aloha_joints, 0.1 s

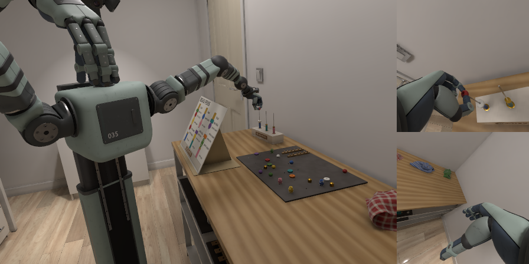R joints 158 27 53 78 75 -32 -44, 516 -220 467, 0 0 -100, 100 0 0, 81, tips 13 -10 103, 18 89 104, 3 90 105, -11 90 102. L joints 148 65 -103 58 -40 -4 43, 82 856 156, 17 7 -98, 8 -100 -6, 4, tips 15 -26 90, 15 -50 92, 6 -37 54, -8 -35 48. Torso joints 730. Base. Camera 886 -377 482, -70 65 -28, 70 71 -9
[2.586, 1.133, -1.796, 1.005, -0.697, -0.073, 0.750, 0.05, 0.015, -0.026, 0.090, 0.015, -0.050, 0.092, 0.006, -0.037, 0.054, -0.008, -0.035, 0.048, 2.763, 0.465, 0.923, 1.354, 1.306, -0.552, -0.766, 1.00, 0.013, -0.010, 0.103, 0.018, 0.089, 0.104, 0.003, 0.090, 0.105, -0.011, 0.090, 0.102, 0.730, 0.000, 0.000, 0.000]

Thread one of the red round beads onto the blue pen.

[2.566, 1.160, -1.756, 0.999, -0.670, -0.059, 0.737, 0.00, 0.015, -0.030, 0.088, 0.016, -0.046, 0.090, 0.006, -0.037, 0.054, -0.008, -0.035, 0.048, 2.762, 0.464, 0.923, 1.353, 1.306, -0.552, -0.766, 1.00, 0.013, -0.010, 0.103, 0.018, 0.089, 0.104, 0.003, 0.090, 0.105, -0.011, 0.090, 0.102, 0.730, 0.000, 0.000, 0.000]
